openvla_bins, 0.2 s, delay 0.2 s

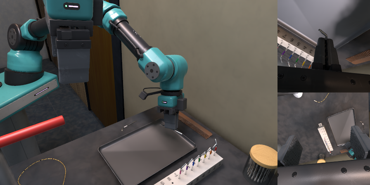R -110 -51 326, -13 87 48, -41 -49 77, 94. L 109 107 699, 2 98 18, 58 -16 80, 2. Camera 530, 0 -85 -53

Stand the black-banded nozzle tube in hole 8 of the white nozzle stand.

128 128 128 128 128 128 254 128 132 112 102 52 137 1
